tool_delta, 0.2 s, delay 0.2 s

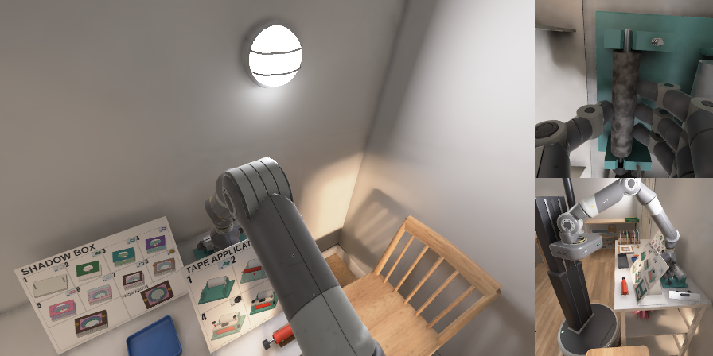R -145 874 573, 0 100 0, -49 0 87, 22, tips 0 -23 175, 30 22 177, 0 22 178, -30 22 177. Base. Camera 937, 0 64 77, 100 0 0

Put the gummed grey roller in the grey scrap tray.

R499501436500500500485t500514495i500492497m500490497r500491497 B500500500
